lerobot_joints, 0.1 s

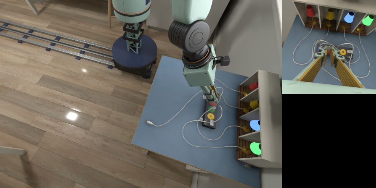R joints 58 55 100 82 29 -134, 640 -678 73, 57 0 -82, 0 -100 0, 11. Torso joints 159. Base. Camera 431 -1031 629, -15 43 -89, 95 32 0
{"j1.pos": 58.4, "j2.pos": 55.3, "j3.pos": 100.1, "j4.pos": 81.5, "j5.pos": 29.3, "j6.pos": -133.6, "grip.pos": 6, "t1.pos": 158.9, "forward.pos": 0.0, "left.pos": 0.0, "turn_left.pos": 0.0}

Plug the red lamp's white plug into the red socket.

{"j1.pos": 58.3, "j2.pos": 55.7, "j3.pos": 100.1, "j4.pos": 82.5, "j5.pos": 29.3, "j6.pos": -134.5, "grip.pos": 0, "t1.pos": 158.8, "forward.pos": -0.1, "left.pos": 0.0, "turn_left.pos": 0.0}
